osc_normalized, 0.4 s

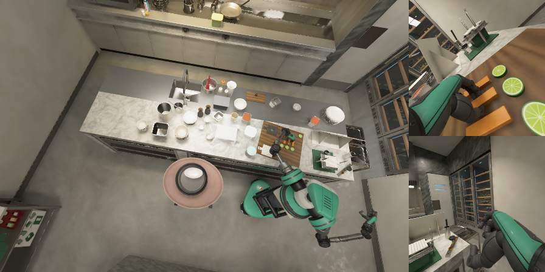R 457 -355 320, 51 66 -55, 84 -25 48, 27, tips 17 18 107, 16 76 108, 6 44 74, -10 40 66, -22 39 60. L 457 513 28, 12 -13 -98, -66 73 -18, 20, tips 16 -29 124, 23 -64 125, 7 -64 125, -9 -40 61, -21 -40 55. Base. Camera -879 415 1925, 22 31 -93, 88 -47 5

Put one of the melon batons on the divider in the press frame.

[0.000, 0.000, 0.000, 0.000, 0.000, 0.000, 0.44, 0.000, 0.000, 0.000, 0.000, 0.000, 0.000, 0.000, 0.000, 0.000, 0.000, 0.000, 0.000, 0.000, 0.000, 0.000, 0.005, -0.008, 0.144, 0.000, 0.000, 0.000, 0.90, 0.000, 0.000, 0.000, 0.000, 0.000, 0.000, 0.000, 0.000, 0.000, -0.006, -0.006, -0.012, -0.004, 0.002, -0.015, 0.000, 0.000, 0.000]
